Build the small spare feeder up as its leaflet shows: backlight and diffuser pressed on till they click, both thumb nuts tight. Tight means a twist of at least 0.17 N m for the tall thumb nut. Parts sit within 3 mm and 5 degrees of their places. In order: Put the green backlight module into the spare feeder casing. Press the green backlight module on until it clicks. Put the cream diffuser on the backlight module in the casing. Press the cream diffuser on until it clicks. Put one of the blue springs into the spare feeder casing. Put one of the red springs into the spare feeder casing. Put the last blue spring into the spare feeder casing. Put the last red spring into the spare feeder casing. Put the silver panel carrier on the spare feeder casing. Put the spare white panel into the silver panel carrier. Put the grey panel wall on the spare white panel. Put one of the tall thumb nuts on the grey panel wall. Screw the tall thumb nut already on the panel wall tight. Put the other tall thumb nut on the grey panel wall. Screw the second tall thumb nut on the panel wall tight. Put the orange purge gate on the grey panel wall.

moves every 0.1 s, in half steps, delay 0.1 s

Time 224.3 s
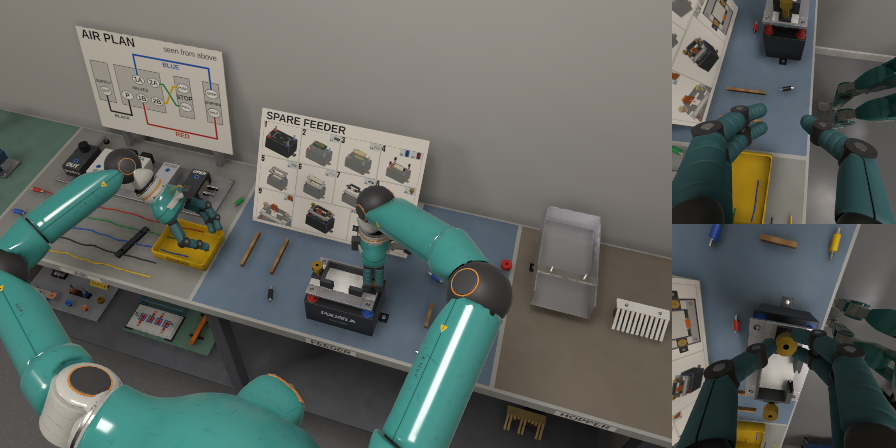C549 R515757433500600500480500402014t500484645i512516646m488516647e548677370 L424748458561578484475500403037t500527645i512473647m488474647e344711408

R503500499502610501500
R503502499502608501500
R503500499500608500500
R503500499501608498500e475476500
R503502499501608498500
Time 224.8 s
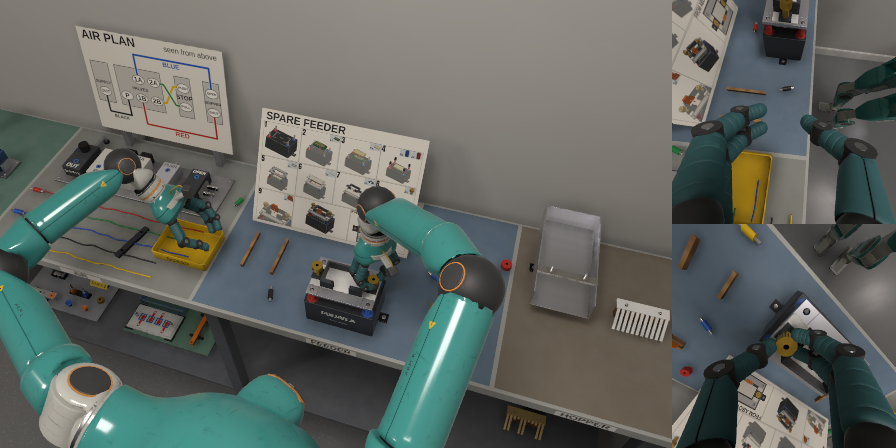C549 R515757433500600500406500465014t500484645i512516646m488516647e544672369 L424748458561578485475500403037t500527645i512473647m488474647e344711408

R503500499500608500500
R503500499500610500500
R502500501501596498500
R502500501501572498500
R502500501500542500500
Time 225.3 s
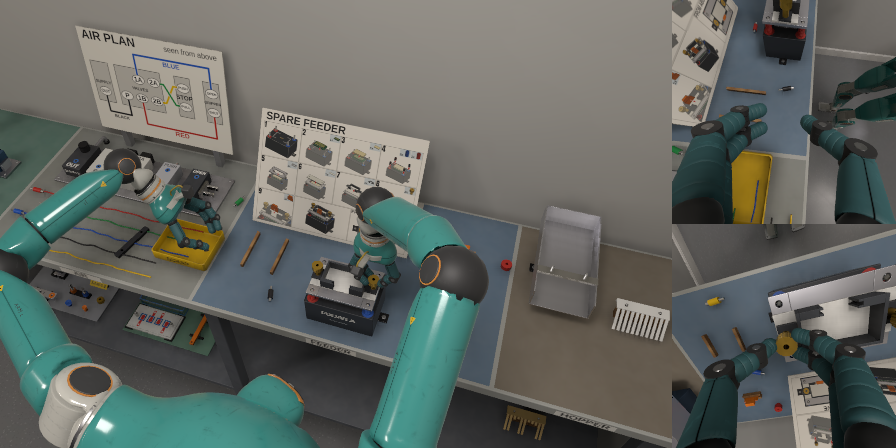C549 R515757432500600500416501555014t500484645i512516646m488516647e537666369 L424748458561578485475500403037t500527645i512473647m488474647e344711408

R502500501500518500500
hold
hold
R502500501500494500500t500513495i500490497m500489496
R502500501500488500500t500504499i500497499m500496499
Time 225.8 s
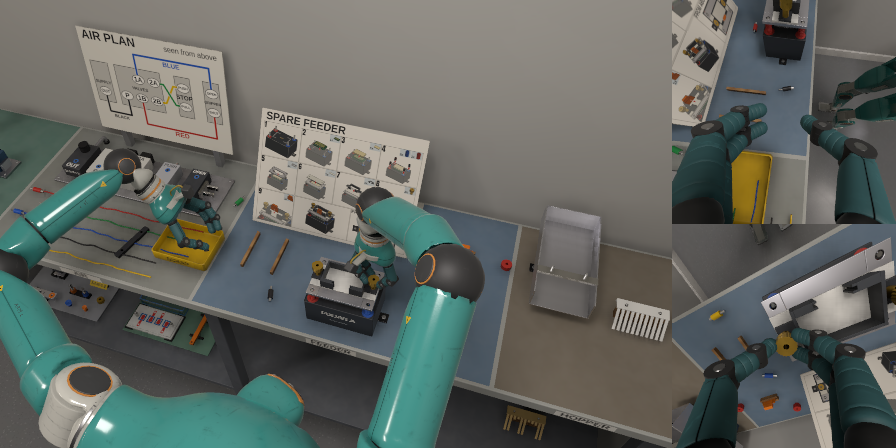C549 R515757432500600500424500565015t500484645i512516646m488516647e536665369 L424748458561578485475500403037t500527645i512473647m488474647e344711408

R503500503500472500500t500499500i500501500m500501500
R503500503500452500500t500498500i500502500m500502500
R501502503500426500500t500497500i500503500m500503500
R501502503500402500500t500496500i500503500m500504500
R500500500498392499500t500495500i500504500m500504500e520518502
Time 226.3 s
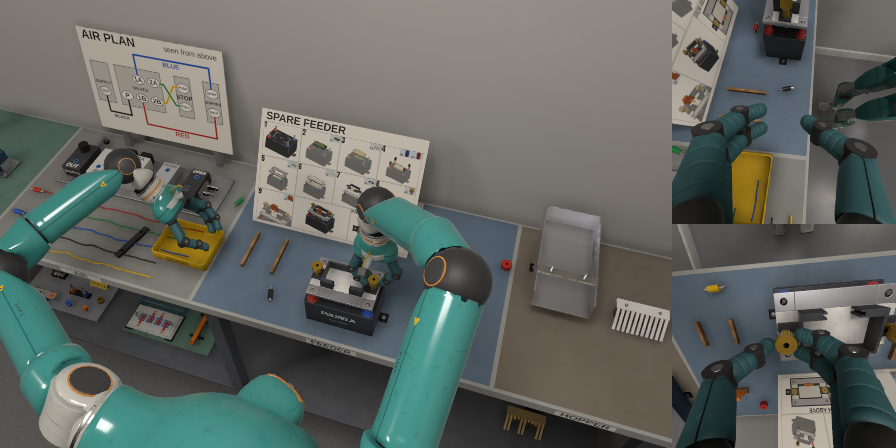C549 R516757433500600500403500526021t500481646i512520647m488519647e539667369 L424748459561578485475500403037t500527645i512473647m488474647e344711408

R499500502498392499500m500504500
R497500501498392499500i500501500
R497500501499392502500
R499500502499392502500i500499500
R499500502500392500500
